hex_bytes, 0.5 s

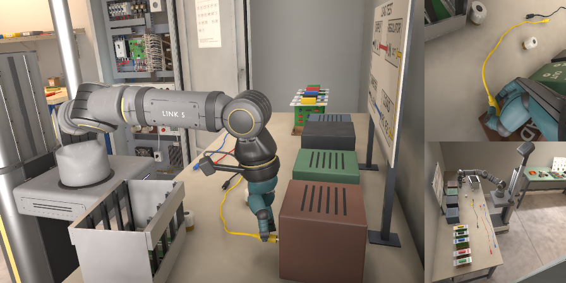R 69 329 459, 9 80 -59, 18 57 80, 1, tips 16 29 90, 15 48 91, 5 38 53. Base. Camera 372, -2 31 95, 100 7 0

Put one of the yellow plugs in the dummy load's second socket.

76B7F0822800800800FE98008008008008008008008008007FC8007FF
